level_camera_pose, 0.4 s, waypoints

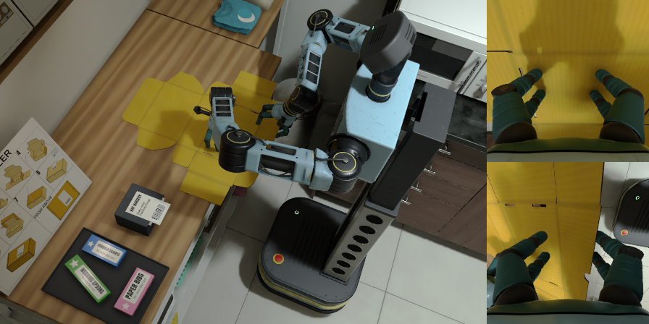R 212 1481 1060, -39 91 15, 84 42 -34, 63, tips 19 -37 131, 19 43 131, -19 43 131, -19 -38 131. L 34 1504 1012, 0 100 0, 36 0 93, 76, tips 18 47 130, 19 -45 131, -19 -45 131, -19 44 130. Base. Camera 1520, 7 85 52, 100 -8 0
R553870515461591515584542466063t500500500i500500500m500500500r500500500 L508876503500600500536500593076t500500500i500500500m500500500r500500500 B500500500

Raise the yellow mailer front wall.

R542860519461591516584542466044i500488500m500488499 L509878503500600500537500593071t500497501i500501501m500502501r500499501
